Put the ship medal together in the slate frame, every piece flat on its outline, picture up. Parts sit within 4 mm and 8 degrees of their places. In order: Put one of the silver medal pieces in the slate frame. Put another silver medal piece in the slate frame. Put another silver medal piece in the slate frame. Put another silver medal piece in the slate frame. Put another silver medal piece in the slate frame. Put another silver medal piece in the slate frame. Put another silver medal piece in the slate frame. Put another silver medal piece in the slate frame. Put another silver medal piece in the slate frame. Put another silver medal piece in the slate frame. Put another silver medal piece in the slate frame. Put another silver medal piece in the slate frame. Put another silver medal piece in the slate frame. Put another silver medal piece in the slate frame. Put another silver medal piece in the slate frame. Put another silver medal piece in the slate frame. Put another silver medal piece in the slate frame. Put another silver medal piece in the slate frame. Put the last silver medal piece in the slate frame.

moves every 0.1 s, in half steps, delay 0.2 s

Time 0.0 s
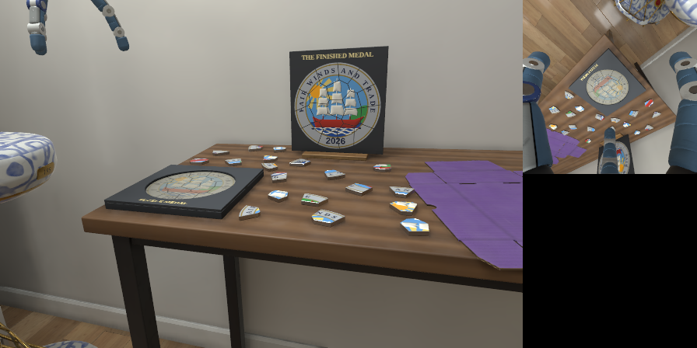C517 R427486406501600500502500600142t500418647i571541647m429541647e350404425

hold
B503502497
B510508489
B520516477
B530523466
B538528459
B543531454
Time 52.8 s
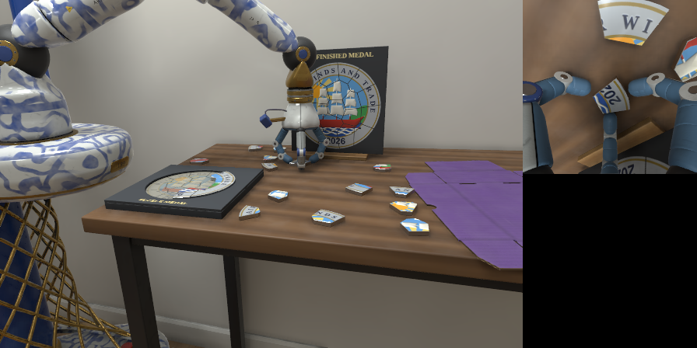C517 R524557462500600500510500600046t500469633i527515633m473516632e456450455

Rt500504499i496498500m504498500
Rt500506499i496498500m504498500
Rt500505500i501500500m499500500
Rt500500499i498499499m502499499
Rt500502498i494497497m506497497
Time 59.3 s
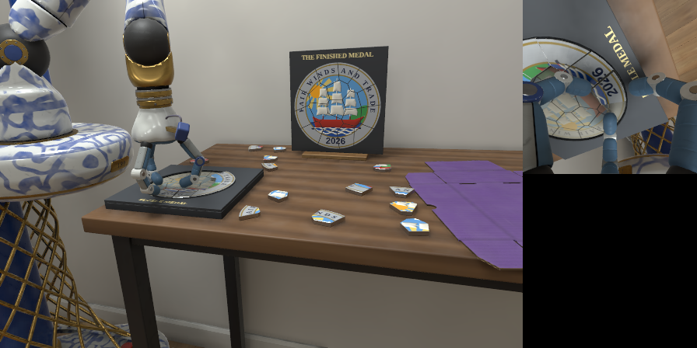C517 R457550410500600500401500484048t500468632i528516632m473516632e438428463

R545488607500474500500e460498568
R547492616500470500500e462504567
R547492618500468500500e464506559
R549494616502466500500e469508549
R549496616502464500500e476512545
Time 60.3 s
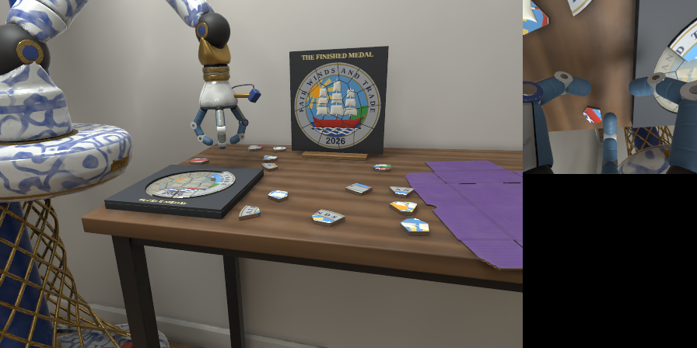C517 R479544464500600499423499437048t500468632i528516632m473516632e422430492

R549508616500468500500
R549510616502472498500e510546534
R546514609502476498500e515550531
R533530579502482498500e518546523
R519542542502490498500e520538514
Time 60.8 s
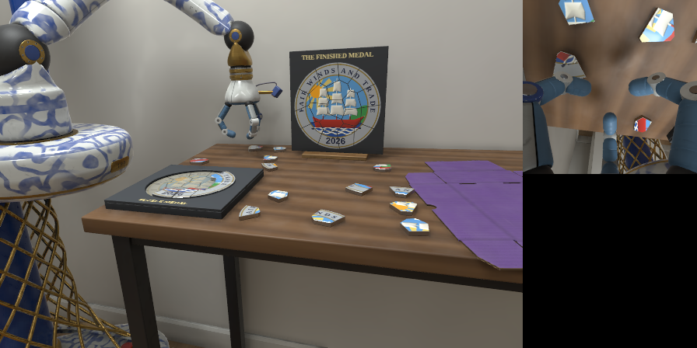C517 R491545495500600499444499417048t500468632i528516632m473516632e422440501

R508532514502496498500e513522506
hold
hold
hold
R503512496502498500500
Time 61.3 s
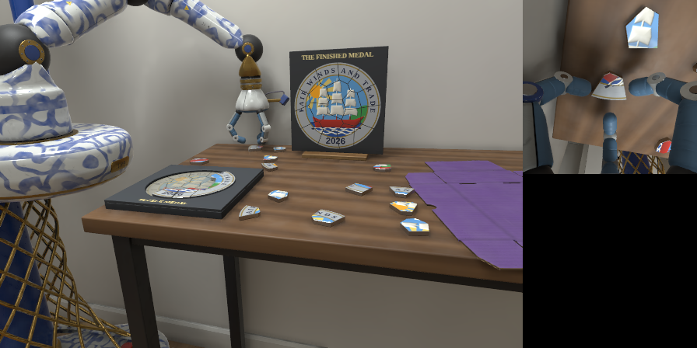C517 R496552507500600499452500412048t500468632i528516632m473516632e426448505

R503526496500496500500
R501530496500496500500
R498524500
R500512500
hold
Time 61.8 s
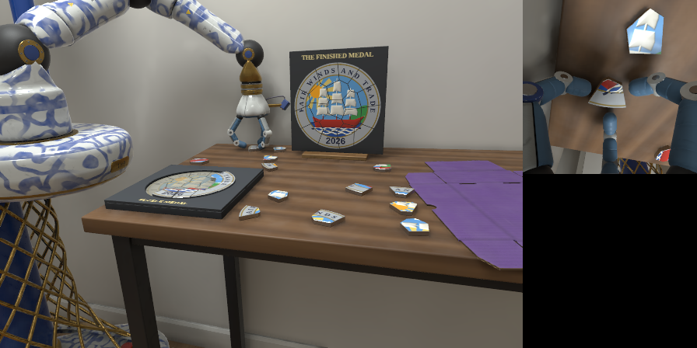C517 R496556506500600500454500411048t500468632i528516632m473516632e427450505

Rt500502501i498499501m502499501
Rt500504501i496497501m504497501
hold
Rt500503500i496497500m504498500
Rt500506500i495498500m504498500
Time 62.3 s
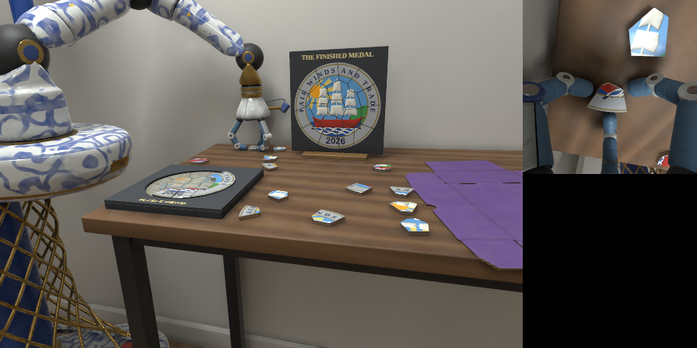C517 R496558506500600500454500411042t500471633i526515633m475515632e428451505

Ri495498500m504498500
Ri496498500m504498500
Rt500499499i499499499m501499499
Rt500501498i495497497m505497497
Rt500504497i492495495m508496495
Rt500505497i491495495
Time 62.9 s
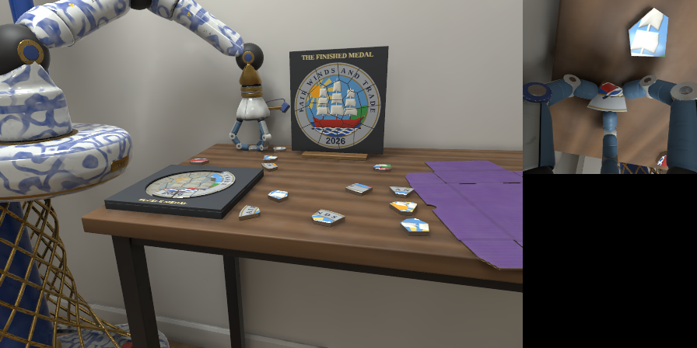C517 R496558506500600500454500411033t500476633i521512633m478512632e428451505

Rt500505498i492496496m508496496
Rm507496497
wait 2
R500488498
R498472498
R496450489
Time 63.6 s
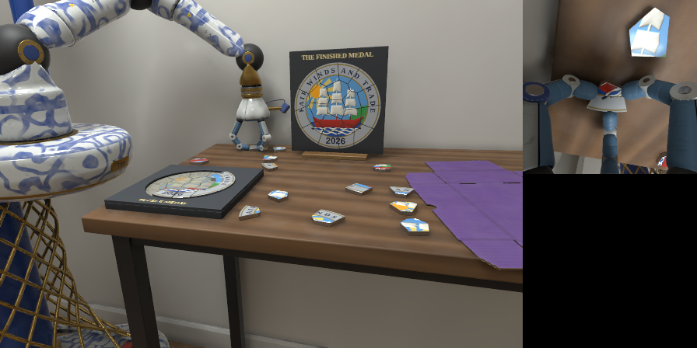C517 R496558506500600500454500411031t500476631i520511632m480512631e428451505

R489438472
R473452432
R457476397e485446467
R448492379500490502500
R443498381500478502500
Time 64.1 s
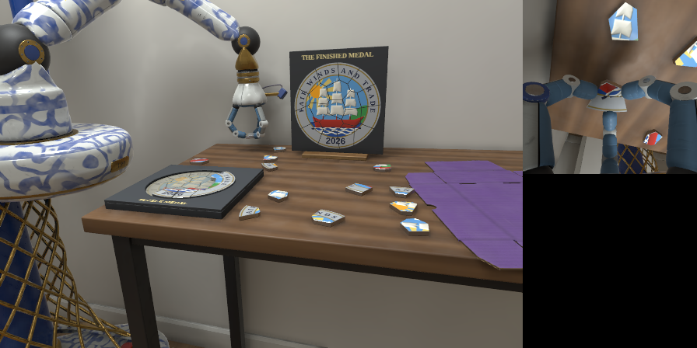C517 R493547500501600500454501411031t500476632i520511632m479512632e424441501

R441500380500466502500
R437500382498458502500
R437500382498454502500
R435500383498454502500
R437500384500456502500e503466425
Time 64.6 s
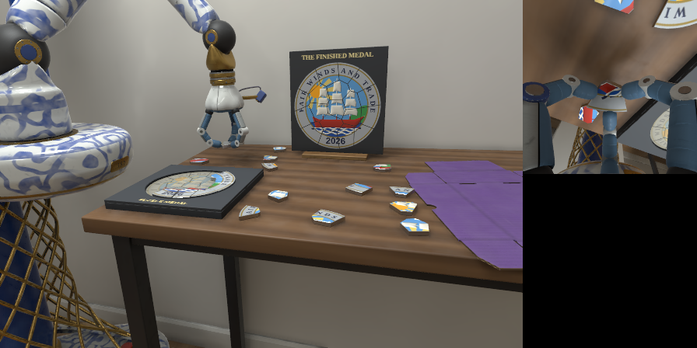C517 R479546469501600501475501403031t500476632i520511632m479512632e423427486

R435498383500460502500
R435500383500472502500i493496496m507495496
R437500384498486502500
R438500386
R443504395
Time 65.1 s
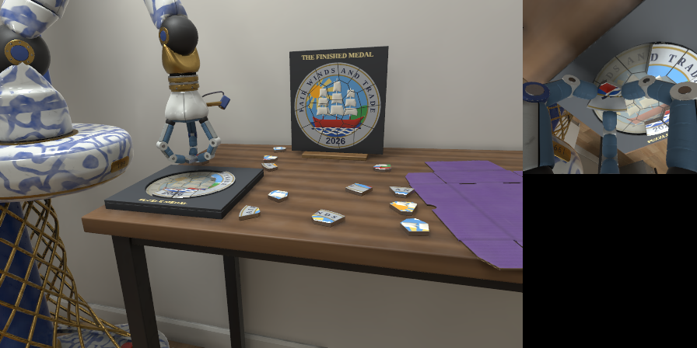C517 R462546438501600501510501401031t500476632i520511632m479512632e424418465

R460518426500500502500
R478532462
R492524486
hold
hold
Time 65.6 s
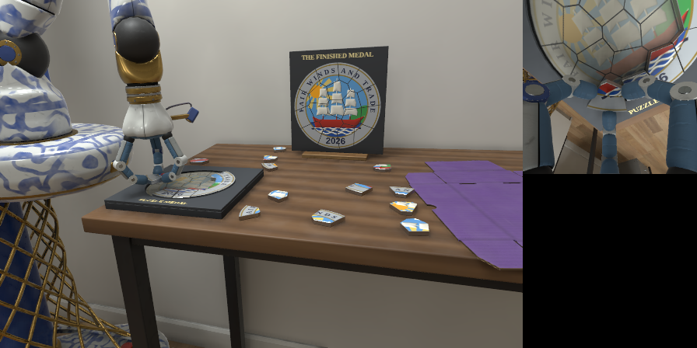C517 R451550417500600501513501401031t500476632i520511632m479511632e427417449

hold
hold
hold
R502504498
R503506496
R503506496
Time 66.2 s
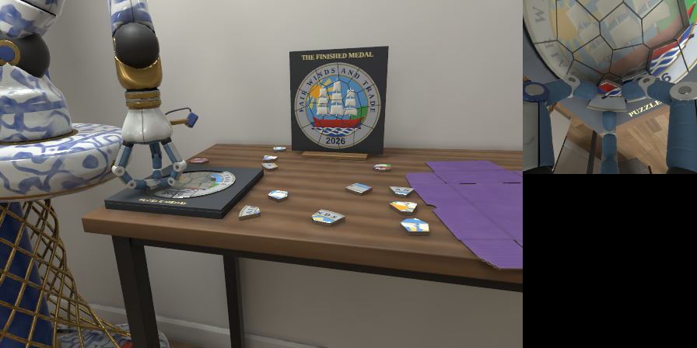C517 R451551416500600500512500401031t500476632i520511632m479511632e428418449

R500504498t500504498i495496497m505496497
Rt500501499i498499499m502499499
Rt500499500i500501500m499500500
Rt500499500i501501500m499501500
Rt500498500i502501500m499501500
